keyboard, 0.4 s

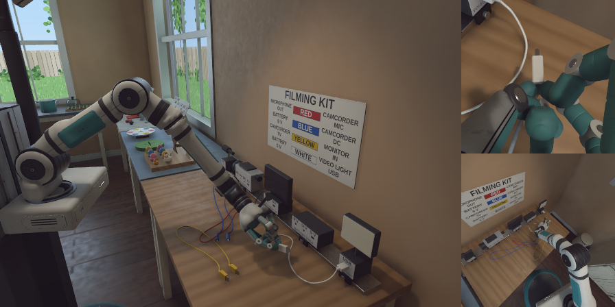R 128 558 713, 59 51 -63, -77 59 -25, 19, tips 0 21 112, 26 -8 108, 7 6 143, 15 -17 84, -7 -5 142. Base. Camera 649, -1 34 94, 100 2 0

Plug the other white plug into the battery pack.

> d14 r6 w13 k23 q17 j8 z2
